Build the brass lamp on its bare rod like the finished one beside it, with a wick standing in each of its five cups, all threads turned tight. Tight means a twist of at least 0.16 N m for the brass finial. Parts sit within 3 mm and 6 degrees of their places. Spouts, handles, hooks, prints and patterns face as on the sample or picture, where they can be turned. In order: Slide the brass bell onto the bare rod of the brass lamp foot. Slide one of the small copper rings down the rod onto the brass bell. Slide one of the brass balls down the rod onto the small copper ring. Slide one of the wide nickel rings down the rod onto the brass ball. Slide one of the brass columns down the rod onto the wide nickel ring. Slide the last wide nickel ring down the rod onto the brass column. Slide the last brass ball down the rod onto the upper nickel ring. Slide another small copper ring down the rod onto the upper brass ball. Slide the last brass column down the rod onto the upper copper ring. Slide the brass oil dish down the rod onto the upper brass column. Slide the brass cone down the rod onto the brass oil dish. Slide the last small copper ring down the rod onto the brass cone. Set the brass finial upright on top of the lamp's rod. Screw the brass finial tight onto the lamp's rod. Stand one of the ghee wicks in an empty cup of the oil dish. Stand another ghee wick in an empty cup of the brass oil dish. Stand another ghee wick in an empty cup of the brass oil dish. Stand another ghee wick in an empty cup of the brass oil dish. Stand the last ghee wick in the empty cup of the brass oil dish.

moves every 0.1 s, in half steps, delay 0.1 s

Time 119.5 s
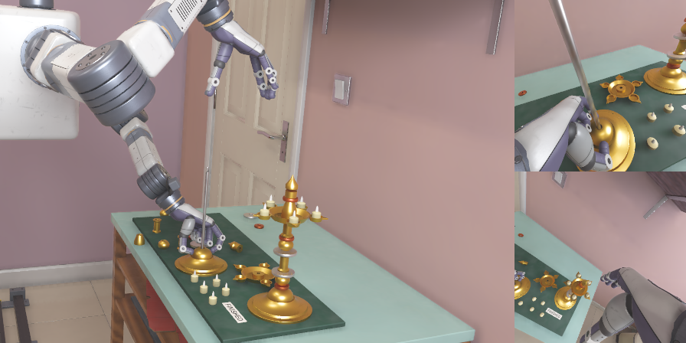C514 R493541557500600500591500541096t515488623i521606624m504606625r487607622l472604602e449532477 L476654622517589458409499459029t515483608i516423609m506455563r490457556l478458551e410583702

Lt500504503i499497503m500502507l500501503
L500498502i499500501m500502507r500502507l501502506
L496492509m500500506r500500504
L492484521i500501499m500500504r500500504l500500503
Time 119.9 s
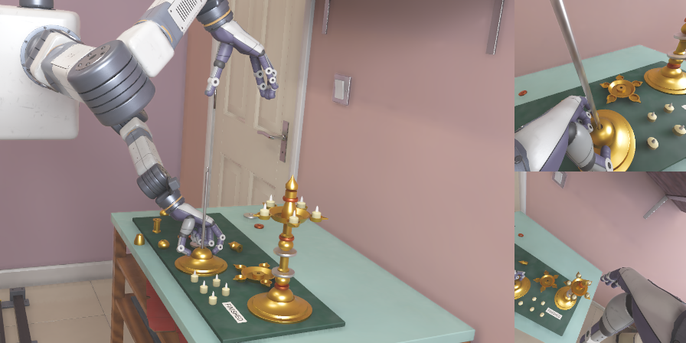C514 R493541557500600500591500541096t515488623i521606624m504606625r487607622l472604602e449532477 L476653622517589458409499459036t515488611i515419612m506457570r490459561l478460556e410583702

L485476536t500499499m500500503r500500502l500500502e483478536
L479468551t501495496i501505496m500500502r500501503l500501503e475468548
L474470564500502500500l501501502e465462559
L473478572500506500500t501496497i501504497e455462561
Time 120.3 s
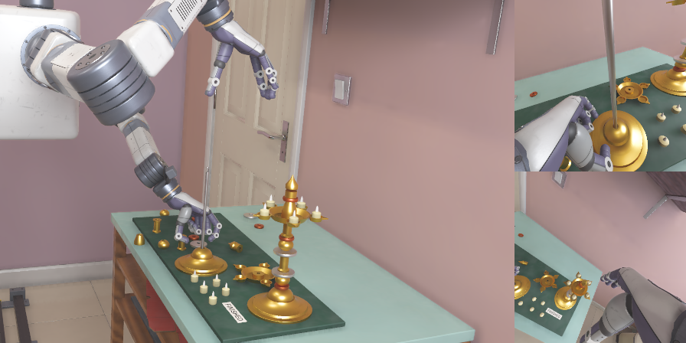C514 R493541557500600500591500541096t515488623i521606624m504606625r487607622l472604602e449532476 L472648631518589458409499459031t515485609i516422609m506457574r490459565l478461559e406579709

L471486584500510500500t501496498i501503499e444456565
L467492596500514500500t500498499e435448566
L466494600502516498500t501494498i501507498m500500498r500500499l500500499e432442563
L467496596502516498500t500499500i500502500m500501500r500500501l500499500e436444552
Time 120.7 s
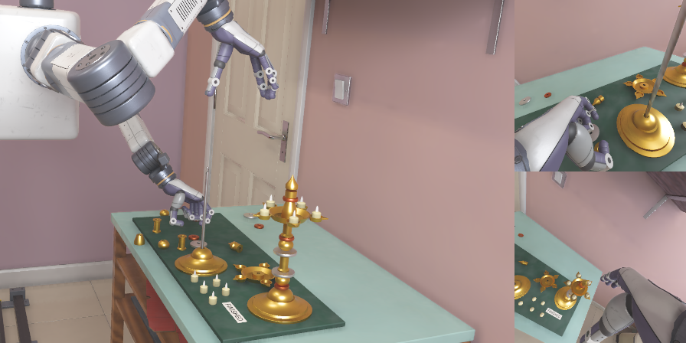C514 R493541557500600500591500541096t515488623i521606624m504606625r487607622l472604602e449532477 L465645650515589458406499466025t516481606i517426608m506456574r490460566l479461560e394569723

L473500581500514500500t501494499i501506498m500500498r500500498l500500498
L483506564500510500500t500501501i499498501m500500501r500500501l500500501
L495516540
L504522521
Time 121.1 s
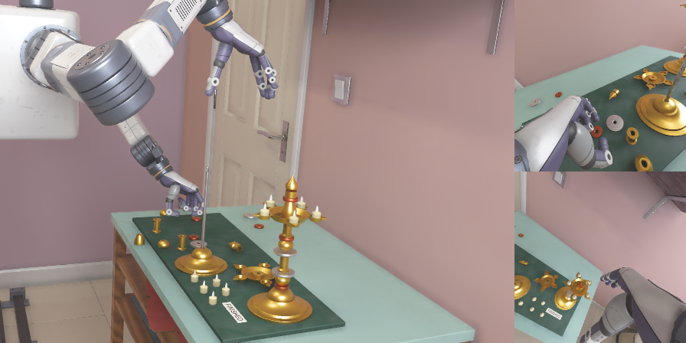C514 R493541557500600500591500541096t515488623i521606624m504606625r487607622l472604602e449532477 L460645666511590457403500475020t516478606i517429607m506457573r490460565l478461559e382560731

L507518507
L504510503i500499500
hold
hold
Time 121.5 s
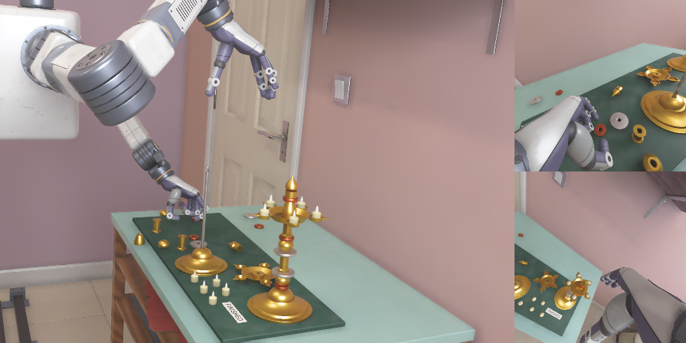C514 R493541557500600500591500541096t515488623i521606624m504606625r487607622l472604602e449532477 L461648668511590457403500475023t516479607i516427608m506457574r490460566l478461560e382561731

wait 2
L506508501
L512518502
L521530506
L527538509
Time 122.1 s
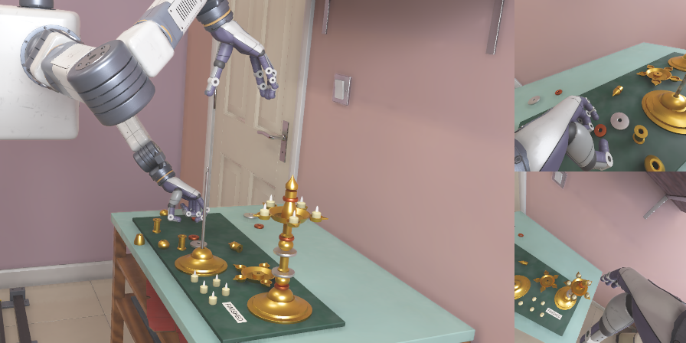C514 R493541557500600500591500541096t515488623i521606624m504606625r487607622l472604602e449532477 L462650668511590457403500475023t516479607i517426608m506457574r490460566l478461560e383563730

L523540508
L513538504
L506530503
L502524502502500500500t501495500i501505500
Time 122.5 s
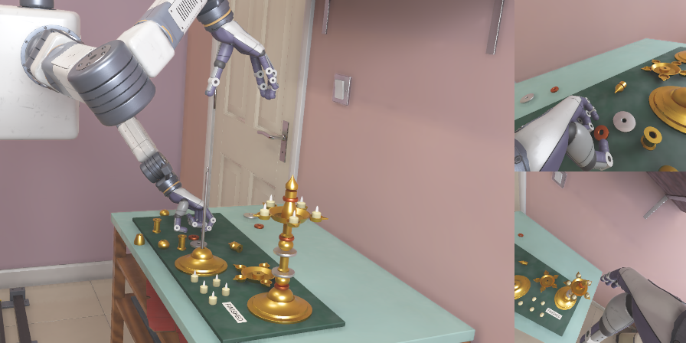C514 R493541557500600500591500541096t515488623i521606624m504606625r487607622l472604602e449532477 L467659669511590457403500475023t516479607i517426608m506457574r490460566l478461560e386569727

L500514500
L500508498i501505500
Lt500498500i500505500
Lt499503500i500505500
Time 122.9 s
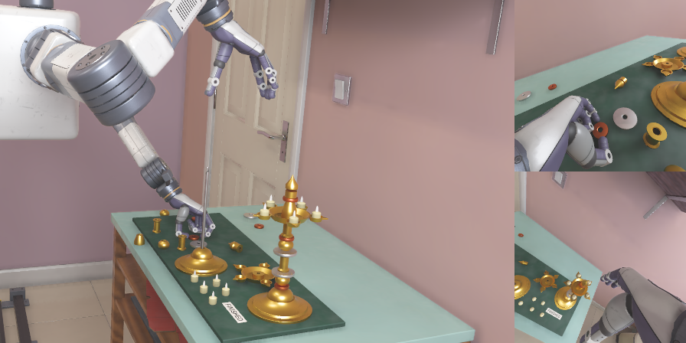C514 R493541557500600500591500541096t515488623i521606624m504606625r487607622l472604602e449532477 L467662669511590458403500475016t517475607i517431608m506457574r490460566l478461560e386570726

Li500505500
Lt500500499i500501499
Lt500496499i500502498m500500498r500500498l501500498
Lt500496499m500500497r500500497l501500497
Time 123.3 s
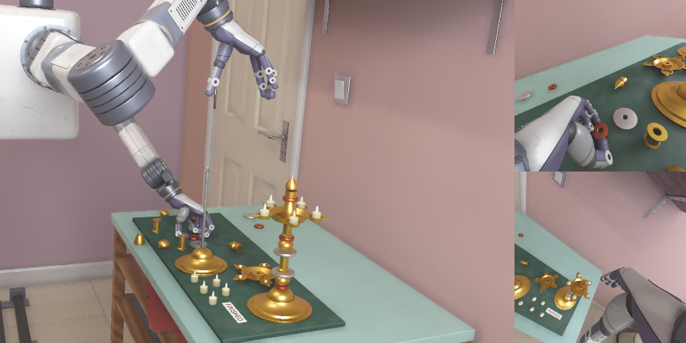C514 R493541557500600500591500541096t515488623i521606624m504606625r487607622l472604602e449532477 L467662669511590458403500475016t517477606i518436608m506457574r490460566l478461560e386570726

Li500503499m500500497
Lt500498499i501504499m500500497r500500497l500500497
L500498500m500500497r500500497
L500488500m500500497l500500498
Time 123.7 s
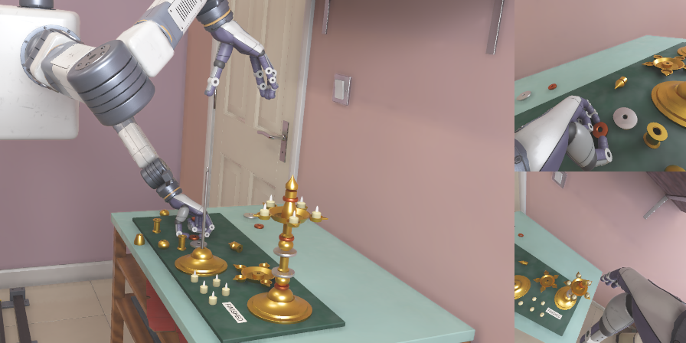C514 R493541557500600500591500541096t515488623i521606624m504606625r487607622l472604602e449532477 L467662669511590458403500475014t517475606i517435607m506456571r490460563l479461557e386571726

L500474500m500500497r500500497l500499498e506476509
L501458494
L505446483m500499498r500499498l500499498
L506432467500502500500
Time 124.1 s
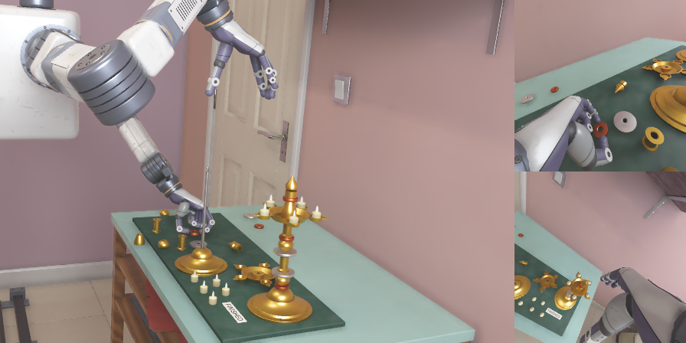C514 R493541557500600500591500541096t515488623i521606624m504606625r487607622l472604602e449532477 L467655668511590458403500475014t517474606i518435608m506456567r490460560l478460554e387565728

L510418453500506500500e529452507
L511412447500508502500m500500499r499499499e538444505
L512410443500508502500t499497499i500505498l500499499e541446499
L510412443500508500500t499496499i500506498m500500498r500499498e539446497
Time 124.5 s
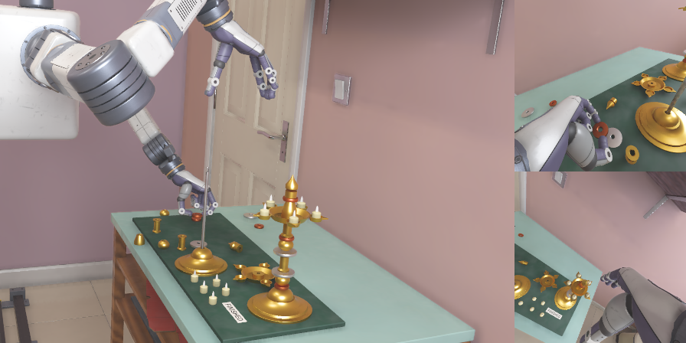C514 R493541557500600500591500541096t515488623i521606624m504606625r487607622l472604602e449532477 L469640660510590458402500478014t518474606i518435608m506455566r490459559l478460553e392557729

L510410443500508500500r500499498l500499499e542442493
L512408443498508500500t500495497i502508497m500499498e543440489
L512410443498508500500t500494497r500499499l500500499
L512410441500510500500i502509496
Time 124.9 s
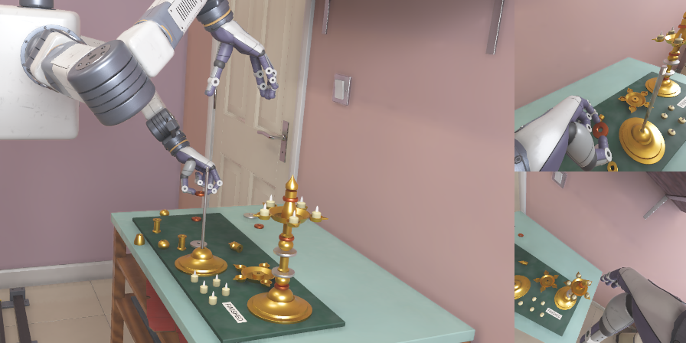C514 R493541557500600500591500541096t515488623i521606624m504606625r487607622l472604602e449532477 L472618646507590457401500484014t517474607i518434608m506455563r490458557l478458552e403542727

L511412441500510502500
L513414437500508500500t499495498i500508497e546438470
L514422435500506500500t499496497i500507497e547442466
L512438443500504500500t499499498i501505498e540454467
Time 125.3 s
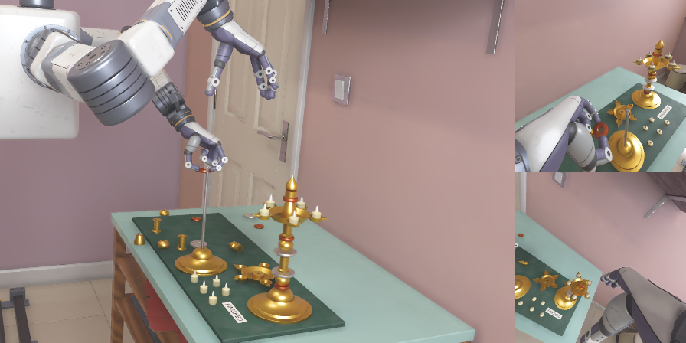C514 R493541557500600500591500541096t515488623i521606624m504606625r487607622l472604602e449532477 L474602635504590456401500490014t518474607i518435608m506455563r490457556l478459551e410532723

L509458451m500501501
L507484461500502500500i501505498r500500501l501500501
L507504473t499498499m500501502
L505508485
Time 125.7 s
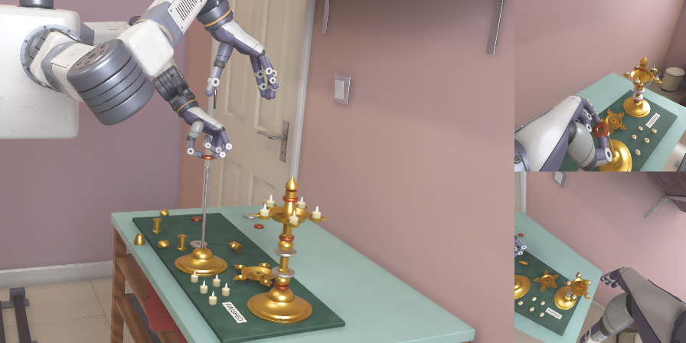C514 R493541557500600500591500541096t515488623i521606624m504606625r487607622l472604602e449532476 L476593624503590457400500492014t517474606i518435608m506455564r490457556l478459551e418526717

L501506494
hold
hold
L500500500
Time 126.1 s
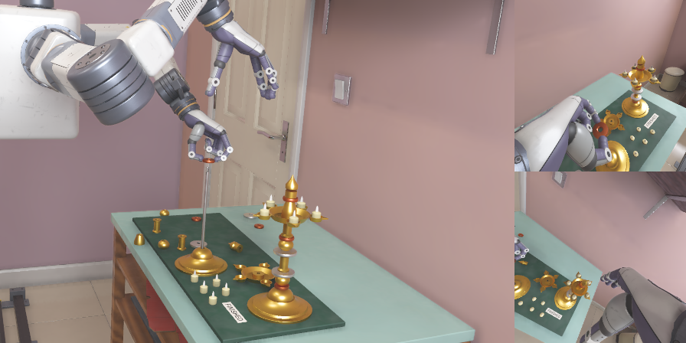C514 R493541557500600500591500541096t515488623i521606624m504606625r487607622l472604602e449532476 L477594622503590457400500492014t517474607i518435608m506456565r490457557l479459552e420527715

hold
hold
L500506498
L498512498502500498500
L498516500
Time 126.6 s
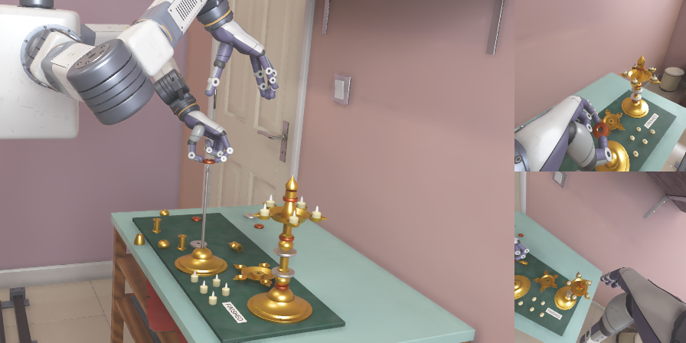C514 R493541557500600500591500541096t515488623i521606624m504606625r487607622l472604602e449532476 L477595622503590457400500492014t517474607i518435608m506456565r490457557l479459552e420528715

L498518500
L500522500
L500528500
L500544500e505526495
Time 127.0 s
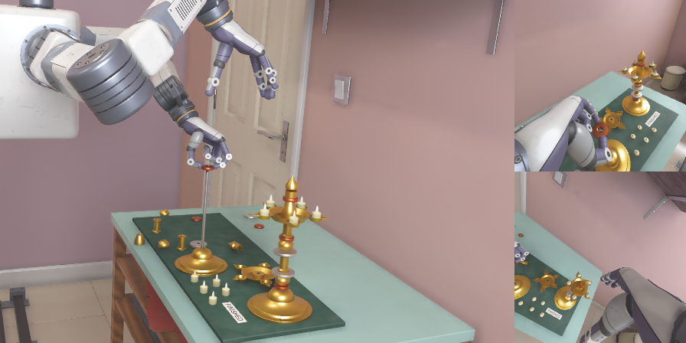C514 R493541557500600500591500541096t515488623i521606624m504606625r487607622l472604602e449532476 L476599622504590458400501492014t517474607i518435608m506456565r490457557l479459552e420531715

L500562500
L502578500
L500588500
L500592500e498568487
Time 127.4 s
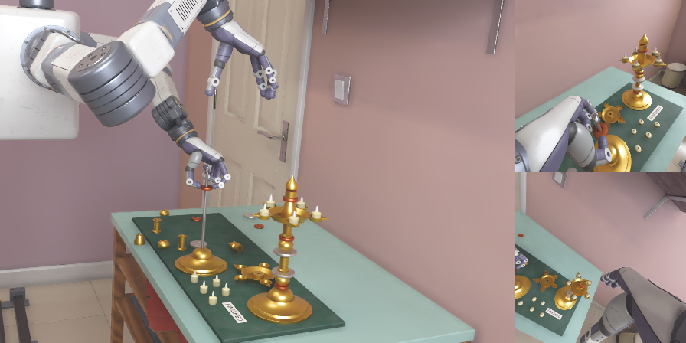C514 R493541557500600500591500541096t515488623i521606624m504606625r487607622l472604602e449532477 L476614622504590457400501493014t517474607i518435608m506456565r490457557l479459552e421541714

L500594500e497566485
L500594500e493568484
L500592500e491568482
L500584500e489562482
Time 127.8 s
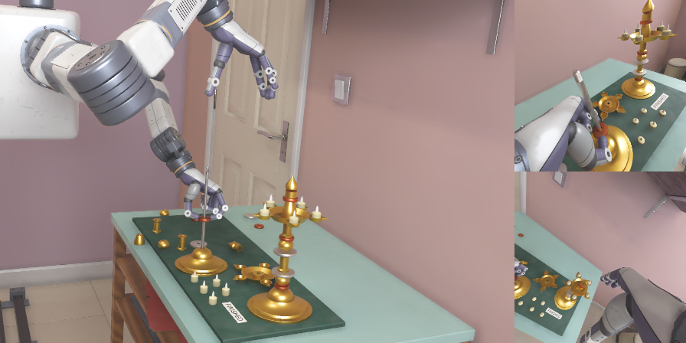C514 R493541557500600500591500541096t515488623i521606624m504606625r487607622l472604602e449532477 L476634622504590457400501493014t517474607i518435608m506456565r490457557l479459552e420555711

L500576500e489554482
L500556500t499497498
L498536500m500500499
L500518500
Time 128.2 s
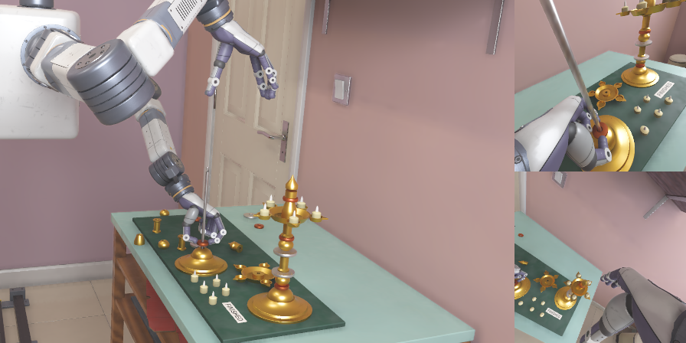C514 R493541557500600500591500541096t515488623i521606624m504606625r487607622l472604602e449532476 L476648622504590457400501493014t517474607i518435608m506456565r490457557l479459552e418567707

L500508500t500499499i501503499
Li500501500
Lt500501500i500499500m500500501
Lt499504501i499497500
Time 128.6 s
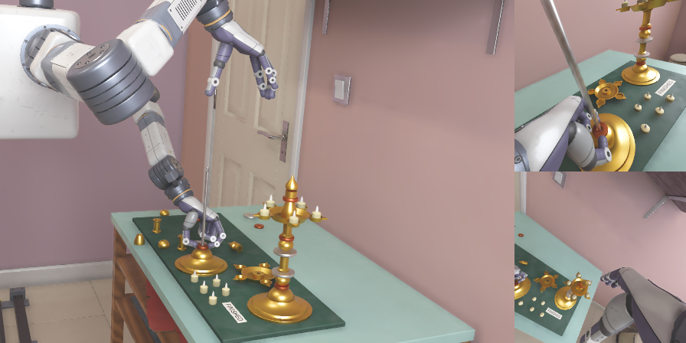C514 R493541557500600500591500541096t515488623i521606624m504606625r487607622l472604602e449532476 L476650622504590457400501492014t517474607i518434608m506456564r490457557l479459552e417569707

Lt499506501i499495500
Lt499508500i499491499m500501504r500500502l500500502
Lt500504499i499494499m500500506r500503504l500500503
Lt500501499m500500506r500503504l500502505
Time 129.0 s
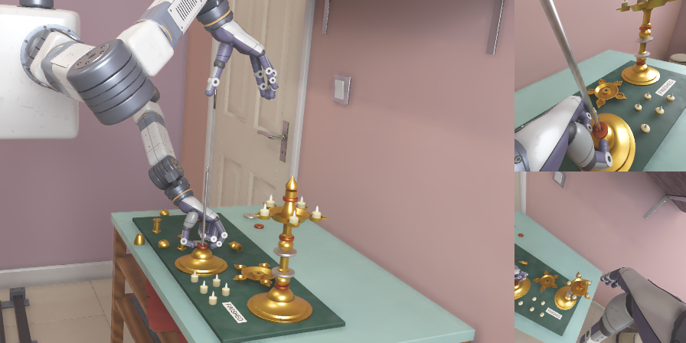C514 R493541557500600500591500541096t515488623i521606624m504606625r487607622l472604602e449532476 L476650622504590457400501492025t516482607i516426608m506457568r490458559l478459554e417569707

Lm500500505r500501503l500501503
Lr500500502
Lm500500502r500500502l500500502
Lr500500502
Lm500500501r500500502
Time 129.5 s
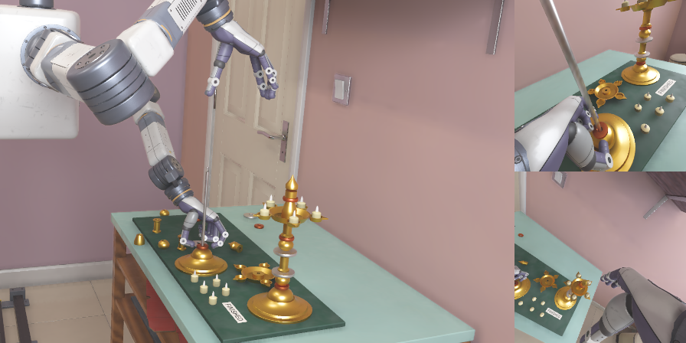C514 R493541557500600500591500541096t515488623i521606624m504606625r487607622l472604602e449532476 L476650622504590457400501492025t516481606i516425607m506456573r490460563l478460558e417569707

L500500502r500500502
L500494510r500500502l501501501
L498486520
L496476536
L492470545e483464538
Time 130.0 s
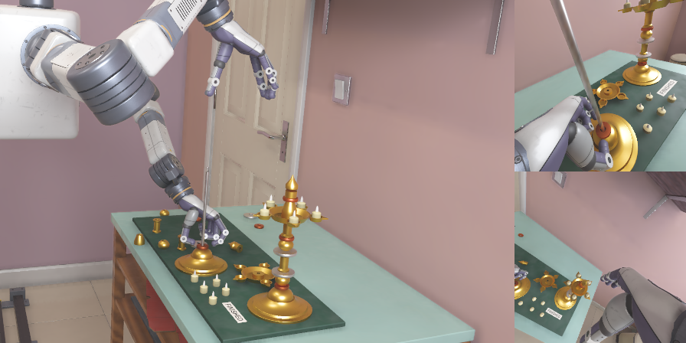C514 R493541557500600500591500541096t515488623i521606624m504606625r487607622l472604602e449532476 L476648624504590458400501492025t516481606i516425607m506457574r490460566l479461559e416567709

L484472546500496500500t500498499i500503499m500500499r500500499e477468539
L473480536500492500500t501500500i500500501m500500501r499500500
L465490524500484500500t500497500i500503500m500500499r500500499
L463496516500478500500t500501500i500500501m500500501r500500501
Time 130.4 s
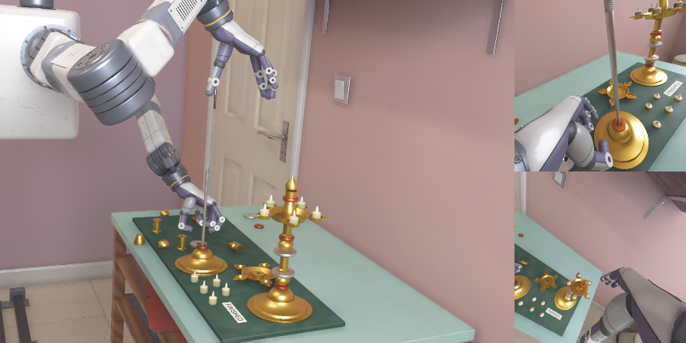C514 R493541557500600500591500541096t515488623i521606624m504606625r487607622l472604602e449532477 L473643633505590458401501489023t516480606i517427607m506457574r490460566l479461559e411562716

L457500511500470500500t500499500
L454502510500466502500t500501500i500499500e464536506
L449502511500464502500e469534503
L449500511498464500500e470536499
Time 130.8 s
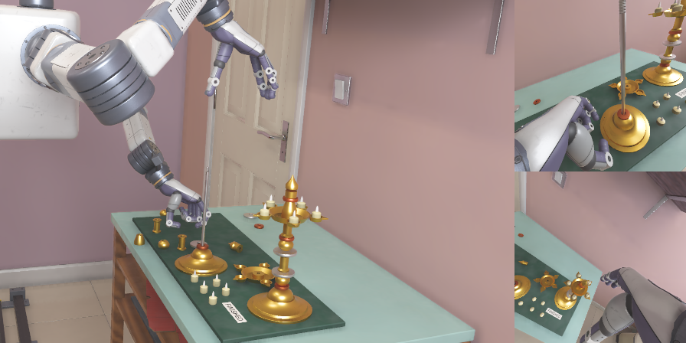C514 R493541557500600500591500541096t515488623i521606624m504606625r487607622l472604602e449532476 L464643636514590459405500469023t516479606i517427608m506457575r490460566l479461559e403569719

L451502512498464500500
L452502510500466500500
L454500510500466500500
L458502509500468500500
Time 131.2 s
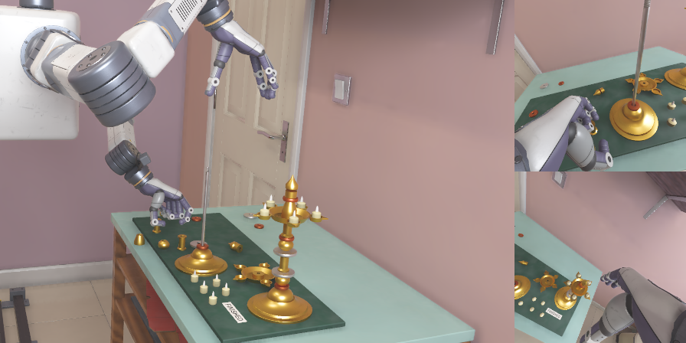C514 R493541557500600500591500541096t515488623i521606624m504606625r487607622l472604602e449532477 L453643638524590464416500445023t516480606i517427608m506457575r490460566l479461559e396577718

L464508510500476500500e483524491
L472512509500486500500
L484518511500492500500
L492524511
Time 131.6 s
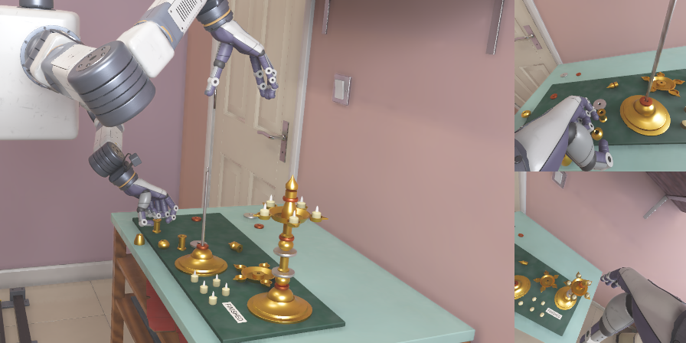C514 R493541557500600500591500541096t515488623i521606624m504606625r487607622l472604602e449532477 L446644641530590468428500431023t516480606i517427608m506457575r490460566l479461559e392582716

L499518508
L502508502
hold
hold
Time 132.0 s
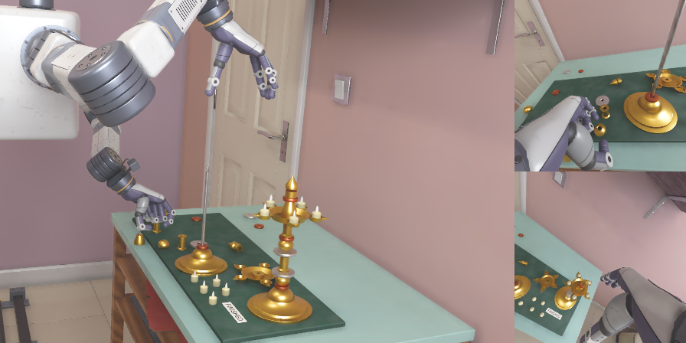C514 R493541557500600500591500541096t515488623i521606624m504606625r487607622l472604602e449532477 L445647642531590469429500430023t516480606i517427608m506457575r490460566l479461559e390583716

hold
L505508505
L512516512
L517528519
L520536522e502494502
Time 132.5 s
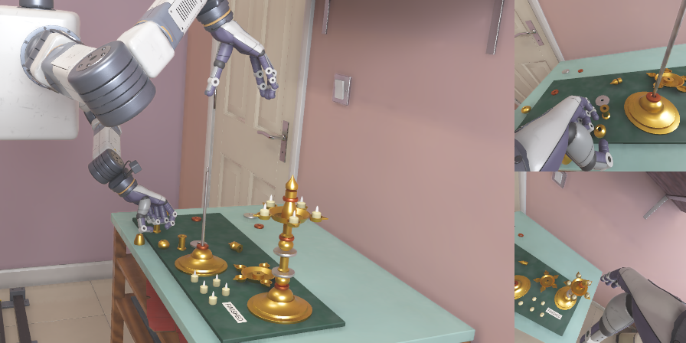C514 R493541557500600500591500541096t515488623i521606624m504606625r487607622l472604602e449532477 L447650644531590469429500430023t516480606i517427608m506457575r490460566l479461559e389583717

L513540517e502498498
L507536507
L502532502
L500526500t501495500i501505500
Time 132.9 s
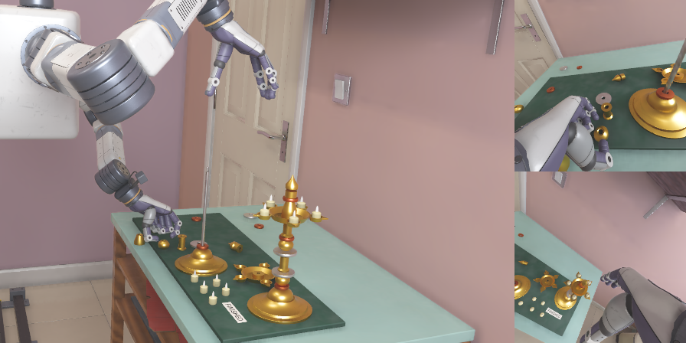C514 R493541557500600500591500541096t515488623i521606624m504606625r487607622l472604602e449532476 L449658647531590469429500430023t516480606i517427608m506457575r490460566l479461559e389584715

L500516500
L500508500i501505500
Lt500499500i500505500
Lt499503500i500505500
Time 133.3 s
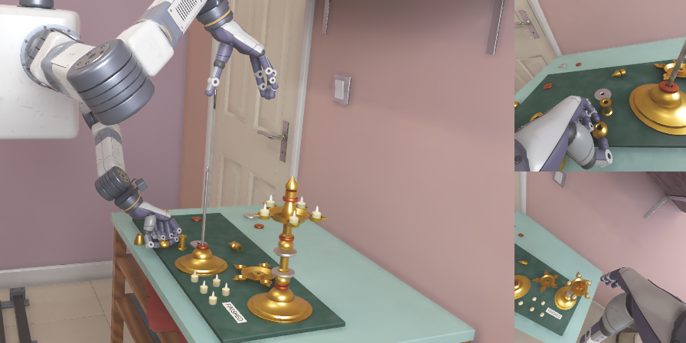C514 R493541557500600500591500541096t515488623i521606624m504606625r487607622l472604602e449532476 L449661647531590469429500430017t517476606i517431608m506457575r490460566l479461559e389585715

Lt500502500i500501500
Lt500498499i500502499m500500498r500500499l500500499
Lt501493498i501505497m500500497r500500497l500500497
Lt501490497i502508496m500500497l501500497
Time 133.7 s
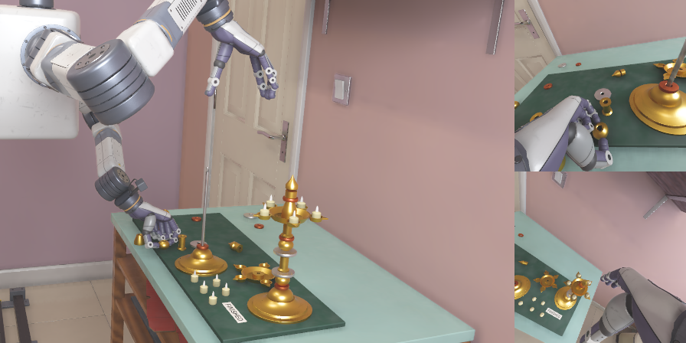C514 R493541557500600500591500541096t515488623i521606624m504606625r487607622l472604602e449532476 L449661647531590469429500430017t517477606i517434608m506457574r490460566l479461559e389585715

Li501508497m500500497r500500497
Li501509497m500500497r500500497l501499498
L500498500m500500497r500500497l500500498
L500488500m500500497r500500497l500500498
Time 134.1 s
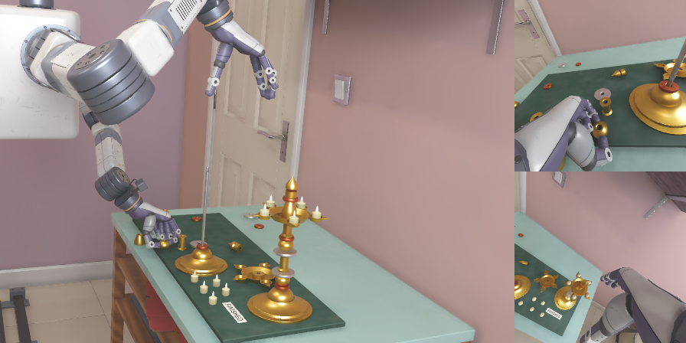C514 R493541557500600500591500541096t515488623i521606624m504606625r487607622l472604602e449532476 L449661647531590469429500430014t518474606i517435607m506456570r490460562l479460556e389585715

L500476500m500500497r500500497l500500498
L505462497e508486510
L509448494500502500500t499493497m500500497r500499497l500499498e516480511
L519432485500506500500e523474510
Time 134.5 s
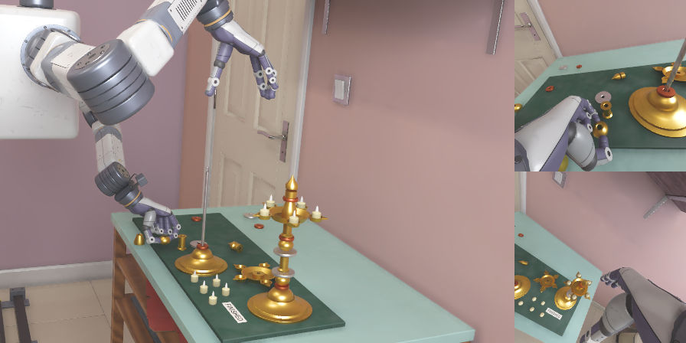C514 R493541557500600500591500541096t515488623i521606624m504606625r487607622l472604602e449532477 L450655646531590469429500430013t518474607i517435607m506456566r491460559l479460553e390582717

L526420478500508500500e531468508
L531412473500512500500m500499498r499499499l500499499e538464505
L532408469500516500500e540460505
L534408469500518500500e542456503
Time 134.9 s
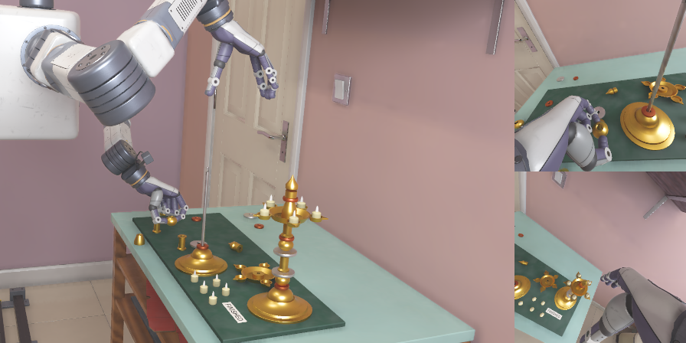C514 R493541557500600500591500541096t515488623i521606624m504606625r487607622l472604602e449532477 L454640642529590467425500434013t517474607i517434608m506456564r490459557l479459552e396577718

L534406469500518500500r500498499l500499499e542452501
L534408471500516500500e543452499
L534406471500516500500e543448498
L534408469500516500500e543446496
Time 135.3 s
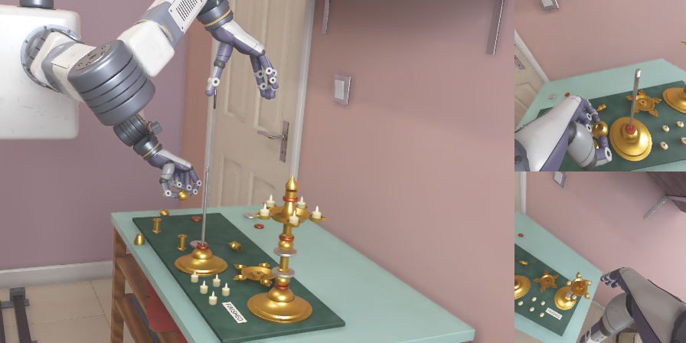C514 R493541557500600500591500541096t515488623i521606624m504606625r487607622l472604602e449532477 L461620636525590464417500444014t517474607i517434608m506455563r490457556l478458551e405567718

L534408467500516500500e542444491
L536414468500516500500e541444487
L538422468500514500500e537452486
L534438469498510500500e534460482
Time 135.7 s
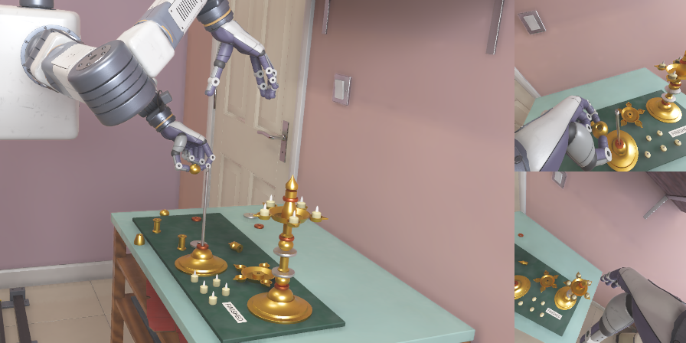C514 R493541557500600500591500541096t515488623i521606624m504606625r487607622l472604602e449532477 L469600629520590461411500455014t517474607i517435608m506455563r490457556l478458551e414555716

L529462473e528478481
L524486480500502500500e522494480
L517504485e515504482
L510508492e508504489
